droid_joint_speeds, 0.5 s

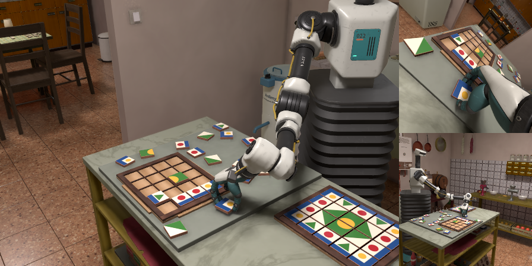R joints 50 15 38 -24 -102 114, 512 -476 39, 1 0 -100, -61 -79 0, 46, tips 15 16 124, 23 77 125, 6 77 125, -10 40 62, -21 39 56. Torso joints 369. Base. Camera 1475 -466 751, -89 -8 -45, -7 100 -3

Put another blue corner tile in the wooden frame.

[-0.18, 0.11, 0.48, -0.01, 0.02, -0.59, 0.67, 0.000, 0.000, 0.000, 0.000, 0.000, 0.000, 0.000, 0.002, 0.000, 0.000, 0.002, -0.007, -0.001, 0.000, -0.006, 0.000, 0.000, 0.000, 0.000]
